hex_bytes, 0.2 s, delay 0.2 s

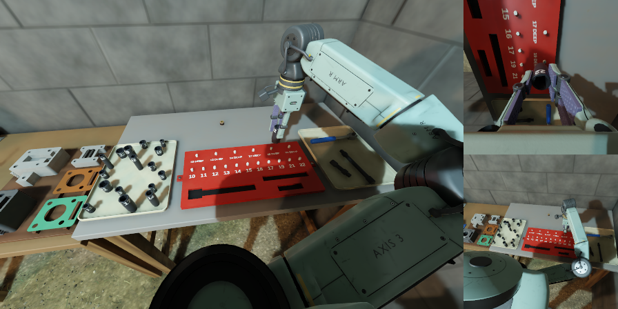R 156 345 439, -1 100 -1, -13 1 99, 28. Base. Camera 460, 0 73 69, 100 0 0

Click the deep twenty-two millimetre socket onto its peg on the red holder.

75F81689E800800800FF5800800800
